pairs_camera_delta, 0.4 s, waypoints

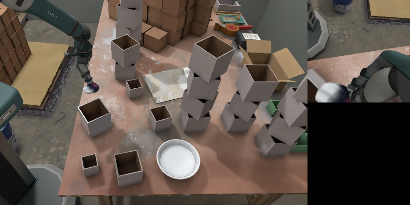R -297 -96 1064, 33 89 31, -56 -8 82, 0, tips 12 37 124, 23 45 124, 5 49 126. Base. Camera 1709, 8 -67 -74

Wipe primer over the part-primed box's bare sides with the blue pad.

position x=+12 y=+50 z=+65 rotation rx=+0.0 ry=-0.1 rz=+0.2 thumb thumb_x=+5 thumb_y=+17 thumb_z=-6 index index_x=-4 index_y=-8 index_z=-3 middle middle_x=+0 middle_y=-7 middle_z=-4 | base forward=+0 left=+0 turn_left=+0.0
